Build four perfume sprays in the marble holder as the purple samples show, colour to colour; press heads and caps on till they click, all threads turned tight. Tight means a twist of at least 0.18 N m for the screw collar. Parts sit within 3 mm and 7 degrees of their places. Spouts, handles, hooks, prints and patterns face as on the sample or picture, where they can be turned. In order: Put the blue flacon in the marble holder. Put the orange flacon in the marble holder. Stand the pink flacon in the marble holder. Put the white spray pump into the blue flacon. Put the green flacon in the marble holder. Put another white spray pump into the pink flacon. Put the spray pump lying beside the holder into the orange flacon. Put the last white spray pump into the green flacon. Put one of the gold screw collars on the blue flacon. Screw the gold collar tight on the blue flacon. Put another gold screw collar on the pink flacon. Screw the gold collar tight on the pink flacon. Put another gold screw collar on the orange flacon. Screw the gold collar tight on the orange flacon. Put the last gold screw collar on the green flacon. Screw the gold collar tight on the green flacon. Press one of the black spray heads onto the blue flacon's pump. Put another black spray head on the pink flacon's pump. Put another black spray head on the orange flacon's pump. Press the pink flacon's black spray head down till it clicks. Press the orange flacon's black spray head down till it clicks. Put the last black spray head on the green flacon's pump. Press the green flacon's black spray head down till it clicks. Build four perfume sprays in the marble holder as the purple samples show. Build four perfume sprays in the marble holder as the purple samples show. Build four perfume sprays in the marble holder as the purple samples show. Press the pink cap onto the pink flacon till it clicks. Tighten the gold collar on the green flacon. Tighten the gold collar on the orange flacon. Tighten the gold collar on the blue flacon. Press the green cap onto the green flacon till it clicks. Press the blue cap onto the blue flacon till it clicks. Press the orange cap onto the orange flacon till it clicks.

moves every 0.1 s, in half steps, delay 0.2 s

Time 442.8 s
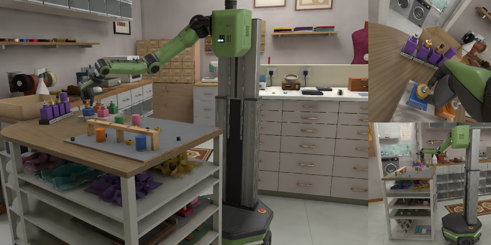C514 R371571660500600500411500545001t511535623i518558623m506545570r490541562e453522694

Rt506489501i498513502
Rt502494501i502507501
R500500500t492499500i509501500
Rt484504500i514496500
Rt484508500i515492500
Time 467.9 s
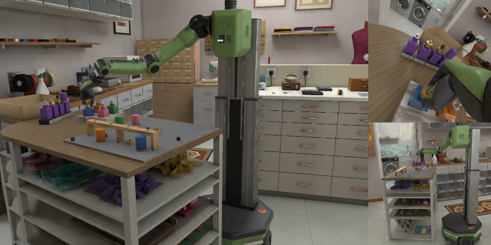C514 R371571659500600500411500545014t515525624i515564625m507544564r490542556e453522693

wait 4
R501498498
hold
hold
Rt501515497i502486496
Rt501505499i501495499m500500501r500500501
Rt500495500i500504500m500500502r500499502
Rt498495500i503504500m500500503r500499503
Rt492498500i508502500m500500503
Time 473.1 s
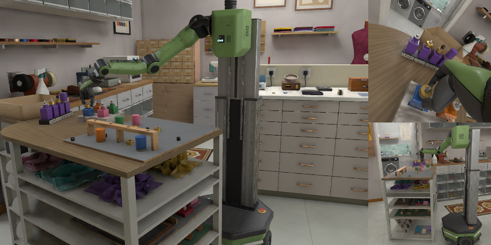C514 R371571658500600500411500545019t514522624i516568625m507545570r490542562e453522693

Rt485508500i513492500
Rt493509500i507492500
Rt502511500i499490499
Rt509513499i493487497
Rt511513499i492487496
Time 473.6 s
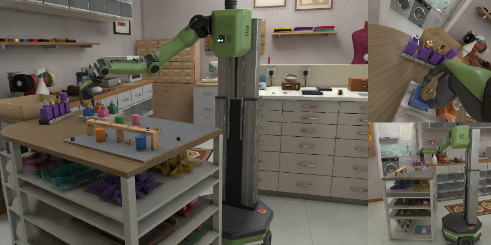C514 R371571659500600500411500545008t498529624i532560625m507545570r490542562e453522693

Rt512507500i493489496
Rt512507499i493489495
Rt512507498i492489495
R502500501t513508498i492490495
Rt514509498i491489495
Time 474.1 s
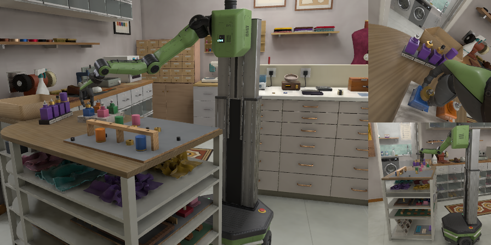C514 R371571659500600500410500545005t502531624i530559625m507545570r490542562e453522693

Rt515510497i493489495
Rt515511497i494489495
Rt511510497i496490496
Rt509509497
Rt503492501i498509502
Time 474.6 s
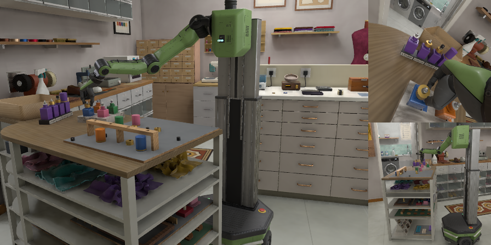C514 R371571660500600500411500545005t511532623i518557623m507545570r490542562e453522694

Rt503489501i499512502
Rt502490501i501511502
Rt495496500i506504500
Rt487502500i512497500
R502500501t485507500i514493500
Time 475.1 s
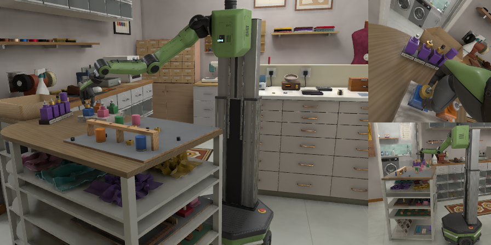C514 R371571658500600500411500545020t514522624i517568625m507545570r490542562e453522693

Rt490508500i510492500
Rt498509500i502491499
Rt507512500i495488498
Rt511513499i492486496
Rt512508500i493489497
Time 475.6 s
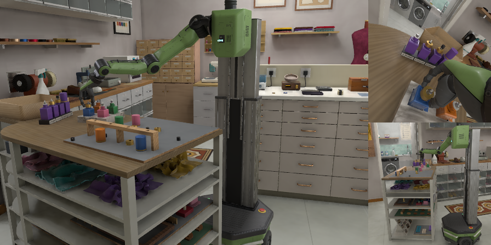C514 R371571659500600500411500545006t499531624i531559625m507545570r490542562e453522693

Ri493489496
Rt512507499i493489495
Ri493489495
Rt512508498i493489495
Rt513509498i493489495
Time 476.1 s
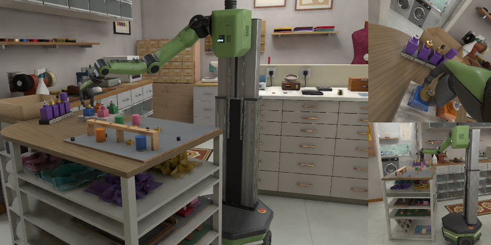C514 R371571659500600500411500545006t502531625i529559625m507545570r490542562e453522693

Ri493489495
Rt513510497
Rt512510497i496489496
Rt501494501i499505501
Rt499491501i501509501
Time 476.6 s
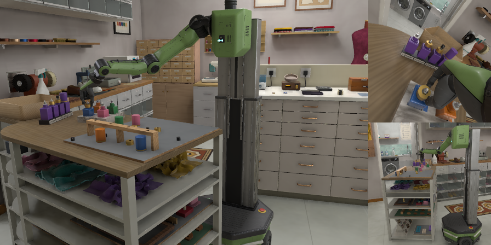C514 R371571659500600500411500545005t510531624i520559624m507545570r490542562e453522693

Rt499491501i502509501
Rt496495500i504504500
Rt493500500i508499500
Rt489505500i510495500
Rt491507500i509493500
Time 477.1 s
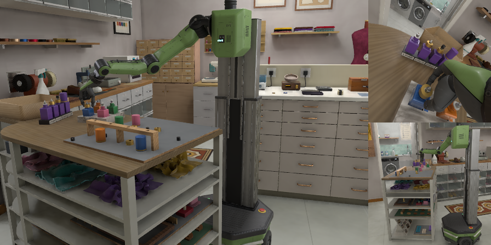C514 R371572659500600500411500545019t507522624i523567625m507545570r490542562e453522693

Rt497508500i503492500
Rt505511499i496489498
R500500500t510513499i492486496
Rt512508499i492489496
hold
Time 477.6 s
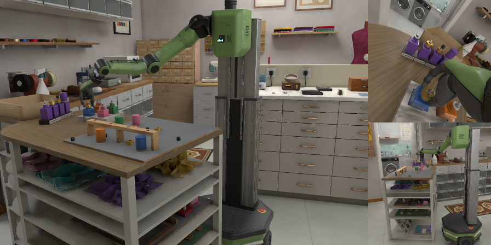C514 R371571659500600500411500545004t500532624i531558625m507545570r490542562e453522693

Rt511507500
Ri495489496
Ri495489496
Rt511509499
Ri494489496
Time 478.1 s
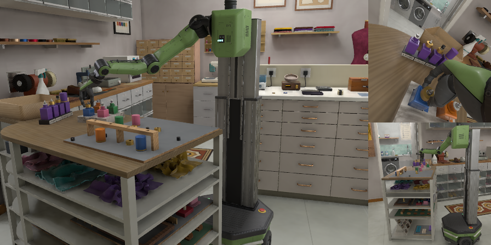C514 R371571659500600500410500544006t502531625i529559625m507545570r490542562e453522693

hold
Rt511509499
Rt508512498i495488495
Rt505508499i497492497
Rt500499500i501500499
Rt498495500i503504500
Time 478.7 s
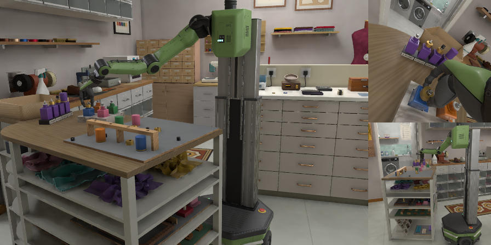C514 R371572659500600500410500545007t502530624i528560626m507545570r490542562e453522693

Rt500494500i500504500
Rt505493500i495505500
Rt510494500i489505500
Rt512496500i488504500
Rt499501500i501500500
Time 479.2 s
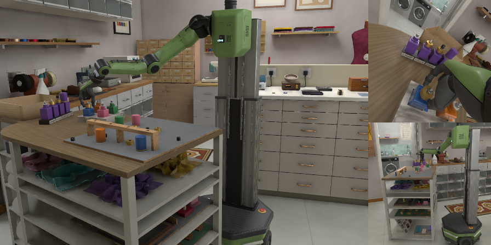C514 R371572659500600500411500545016t503524624i527565625m507545570r490542562e453522693

Rt502502500i499502500m500499503r500499502
Rt504501500i497503500m499499504r500499504
Rt506500500i494503500r500499504
Rt503498500i497502500
R503498500m500500501
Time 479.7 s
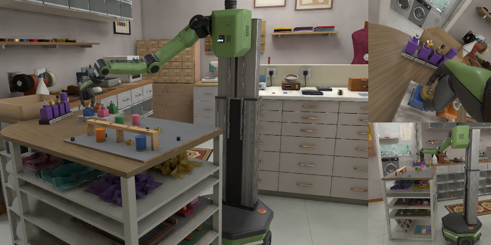C514 R371572659500600500411500545019t512523625i518570625m507544573r490541564e453522693

Rt500499500i499501500
hold
hold
R500484500500502500500t500496500i500504500
R500468500500504500500t500493500i500507500
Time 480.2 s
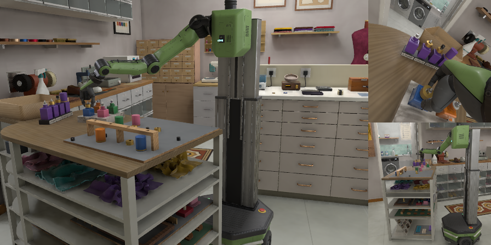C514 R371571659500600500411500545022t515521625i515572626m506543574r490540566e453522694

R500458500500506500500
R500462500500506500500
R500474500
hold
hold
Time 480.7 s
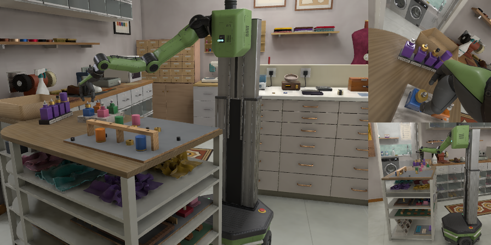C514 R371564659500600500412500548032t515515625i515579626m506543574r490540566e451520693

hold
Rt500499500i500502500
Rt500494501i502508501m499501511
Rt500484501i505517501m499512533
Rt500478499i506521499m499542546
Rt500481497i504516498m501555535
Ri504509498m501547515
